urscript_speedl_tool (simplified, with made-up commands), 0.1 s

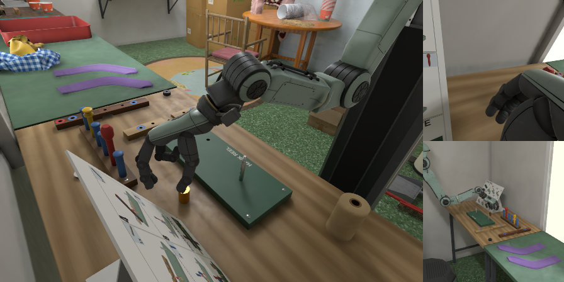R -75 370 358, -10 95 -31, -98 -4 18, 44, tips 20 24 148, 31 88 150, 8 88 150, -14 48 80. Base. Camera 448, 3 59 81, 100 -5 0

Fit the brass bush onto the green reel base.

speedl(in_tool([-0.025, -0.025, 0.012, -0.09, 0.00, 0.23]), a=5)
rq_move(156)
set_thumb([0.000, 0.000, 0.000])
set_index([0.000, 0.000, 0.000])
set_middle([0.000, 0.000, 0.000])
set_ring([0.000, 0.000, 0.000])
set_base([0.000, 0.000, 0.00])
